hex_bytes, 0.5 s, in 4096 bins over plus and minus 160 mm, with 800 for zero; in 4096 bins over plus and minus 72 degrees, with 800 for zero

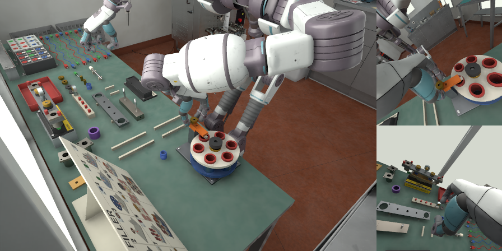R -340 468 973, 0 100 0, -92 0 -40, 26, tips 24 26 134, 25 90 136, 9 54 93. L 37 579 685, 4 100 3, -80 5 -60, 32, tips 21 -32 153, 34 -85 155, 9 -83 155. Base. Camera 710, 2 67 75, 100 -3 0

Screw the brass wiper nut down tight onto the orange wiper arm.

800800800800800800C8380080080080080080080080080080E7F78027FC7AB1B6BB87FE7F1800800800800800800800800800800
